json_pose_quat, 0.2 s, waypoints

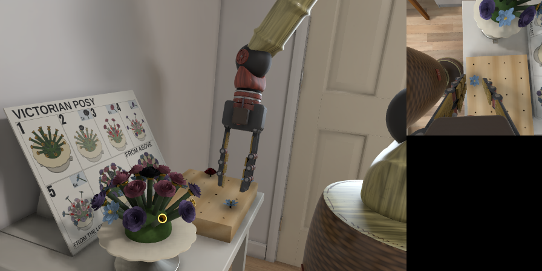R 373 -66 110, 6 25 -97, 97 -23 1, 42. Base. Camera 368 641 390, 11 -96 -25, -99 -14 7
{"arm": {"position": [0.373, -0.066, 0.110], "rotation": [0.077, -0.777, -0.616, -0.102], "gripper": 0.042}, "base": [0.000, 0.000, 0.000]}

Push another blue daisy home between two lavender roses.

{"arm": {"position": [0.372, -0.067, 0.104], "rotation": [0.076, -0.777, -0.617, -0.103]}}
